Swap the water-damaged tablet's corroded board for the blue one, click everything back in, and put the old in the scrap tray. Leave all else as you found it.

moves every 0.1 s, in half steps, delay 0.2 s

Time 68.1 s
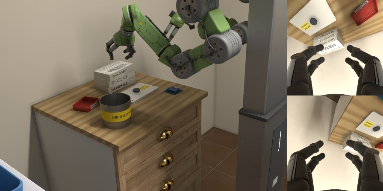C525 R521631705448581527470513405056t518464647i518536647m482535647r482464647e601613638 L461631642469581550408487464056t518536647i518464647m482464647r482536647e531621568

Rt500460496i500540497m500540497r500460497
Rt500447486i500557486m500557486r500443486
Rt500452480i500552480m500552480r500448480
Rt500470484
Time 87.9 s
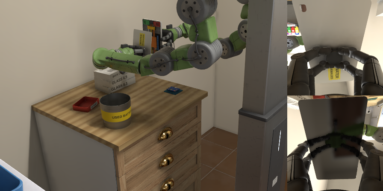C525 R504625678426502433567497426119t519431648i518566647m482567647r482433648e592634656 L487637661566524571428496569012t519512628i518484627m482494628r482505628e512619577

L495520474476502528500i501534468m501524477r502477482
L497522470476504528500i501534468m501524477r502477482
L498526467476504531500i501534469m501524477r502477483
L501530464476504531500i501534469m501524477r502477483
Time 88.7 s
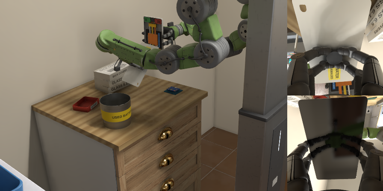C525 R503625678426502432567497426119t519431648i518566647m482567647r482433648e592634656 L485649649550569553433491574012t519512628i518484627m482494628r482505628e519618574

L515552454475504526500i501534469m502524477r502477483
L520556450473506528500i501534469m502524476r502477482
L521556449473506528500i501534469m502524476r502477482
L523558448473506528500i501534469m502524476r502477482
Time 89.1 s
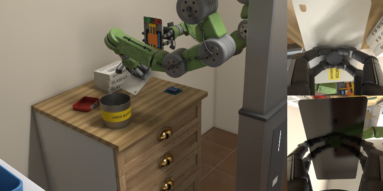C525 R503625678426502432567497426119t519431648i518566647m482567647r482433648e592634656 L487662638533587536438492578012t519512628i518484627m482494628r482505628e527622570

Rt500556498m500413478 L526560445473506528500i501534470m502524477r502477483
L529558446473506528500i501534470m502524477r502477483e546518465
L529556446472506526500i501534470m502524477r502477483
L529554446472506526500i501534469m502524476r502477482
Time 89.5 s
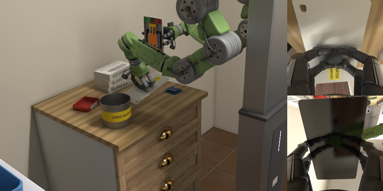C525 R504625678426502432567497426119t519431648i518566647m482567647r482433648e592634656 L491673628518596520442494581012t519512628i518484627m482494628r482505628e536627563

L527552450475506524500i501534469m502524476r502477482
L519546466485502516500i502534470m502524477r502477483
L510540483i502534470m502524477r502477483
L504528492498500501500i502534470m502524477r502477483
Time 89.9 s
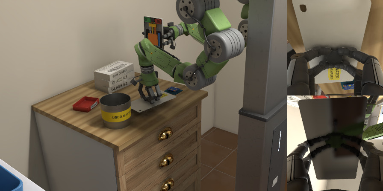C525 R504625678426502432567497426119t519431648i518566647m482567647r482433648e592633656 L496684618501600501446499584012t519512628i518484627m482494628r482505628e543630556

L502514496i502534470m502524476r502477483
L502506499i502534469m502524476r502477483
L502506499i502535468m502524476r502477483
Li502535468m502525476r502477483
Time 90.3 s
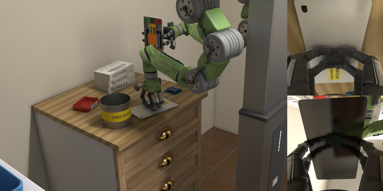C525 R503625678426502433567497426119t519431648i518566647m482567647r482433648e591633656 L496689616500600500446500584012t519512628i518484628m482493628r482504628e544631555

Li502535468m502525476r502477483
Li502535468m502525476r502477483
Li502535468m502525476r502477483
L502506499t499482485i502529477m502520483r502482488
Lt499493496i501513494m501508495r501493497
Lt500501500i500501500m500501500r500499500
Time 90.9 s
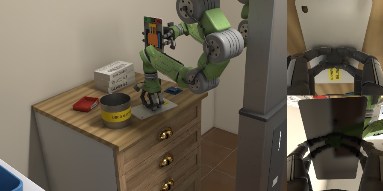C525 R504625678426502433567497426119t519431648i518566647m482567647r482433648e591633656 L496690616500600501446499584012t519512627i518484628m482493628r482504628e544632555

Lt500501500i500501500m500499500r500501500
Lt500501500i500501500m500499500r500501500
Rt499555498i501414478m501412477r501584482 Lt500502500i500501500m500498500r500502500
Lt500505500i500497500m500492501r500508501
Lt500511502i500489501m500483502r500520502
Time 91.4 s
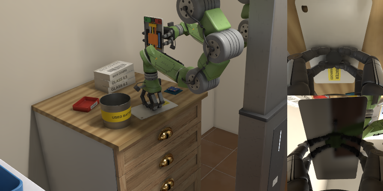C525 R504625678426502433567497426119t519431648i518566647m482567647r482433648e591633656 L496690617499600500446500584017t519514628i518481629m482492628r482506627e543632555

Lt500517503i500482504m500475503r500528502
Lt500515504i500480506m500475503r500527502
L502504496t500513504i500482505m500480502r500521501
Lt499509503i500495503m500492502r500507501
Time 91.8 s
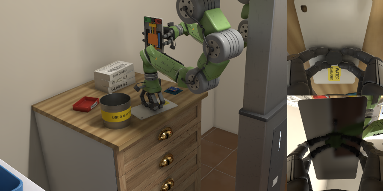C525 R504625678426502433567497426119t518431647i518566647m482567647r482433648e591633656 L496689617499600500446500584041t519528629i518471629m482473629r482529629e543632556

Lt500500501i500502501m500503501r500495501
Lt500496500i500504501m500507501r500491501
Li500506499m500509499r500490499
Lt500484495i500523490m500525490r500475490
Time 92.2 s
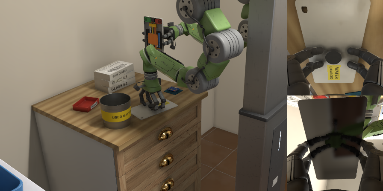C525 R504625678426502433567497426119t518431647i518566647m482567647r482433648e591633656 L496689617499600500446500584049t518534631i518468630m482466630r482535630e543631555

Lt500474486i500538476m500538476r500462476
Lt500475487i500533479m500533479r500467479
Lt500485495i500520491m500518493r500481492
Lt500492500i500514498m500510499r500488499
